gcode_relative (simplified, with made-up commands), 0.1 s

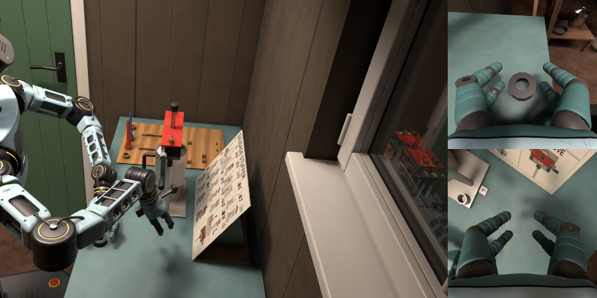R 506 -250 909, 33 9 -94, 26 -97 0, 34, tips 19 -25 131, 19 25 131, -19 25 131, -19 -25 131. L 322 -173 811, -18 -86 -47, -98 21 0, 62, tips 19 40 131, 19 -39 131, -19 -40 131, -19 39 131. Base. Camera 263 -1161 1870, 34 75 -57, 94 -33 13

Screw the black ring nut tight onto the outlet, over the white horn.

T1 G91 G1 X0.0 Y0.0 Z0.0 A0.0 B0.0 C0.0 S34.4
T2 G91 G1 X0.3 Y1.1 Z0.2 A0.0 B0.0 C0.0 S39.9
